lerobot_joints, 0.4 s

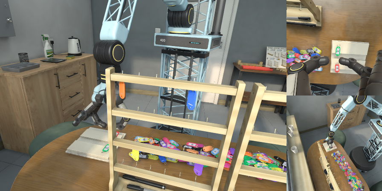R joints -1 57 3 95 4 21 70, 789 50 861, 12 7 -99, 32 -95 -3, 26, tips 0 -26 158, 30 125 157, 0 23 160, -30 125 157. Torso joints 648. Camera 1211 454 1227, -79 -49 -37, -54 84 4
{"j1.pos": -0.6, "j2.pos": 57.2, "j3.pos": 2.6, "j4.pos": 95.0, "j5.pos": 4.1, "j6.pos": 20.8, "j7.pos": 69.6, "grip.pos": 17, "thumb_x.pos": 0.0, "thumb_y.pos": -26.2, "thumb_z.pos": 157.7, "index_x.pos": 30.3, "index_y.pos": 124.7, "index_z.pos": 156.9, "middle_x.pos": 0.0, "middle_y.pos": 23.1, "middle_z.pos": 160.3, "ring_x.pos": -30.3, "ring_y.pos": 124.8, "ring_z.pos": 156.9, "t1.pos": 647.8}

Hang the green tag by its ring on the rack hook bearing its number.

{"j1.pos": -4.0, "j2.pos": 63.5, "j3.pos": -2.2, "j4.pos": 86.5, "j5.pos": 4.3, "j6.pos": 30.3, "j7.pos": 73.6, "grip.pos": 17, "thumb_x.pos": 0.0, "thumb_y.pos": -26.1, "thumb_z.pos": 157.8, "index_x.pos": 30.3, "index_y.pos": 124.3, "index_z.pos": 157.3, "middle_x.pos": 0.0, "middle_y.pos": 23.3, "middle_z.pos": 160.4, "ring_x.pos": -30.3, "ring_y.pos": 124.0, "ring_z.pos": 156.7, "t1.pos": 648.1}
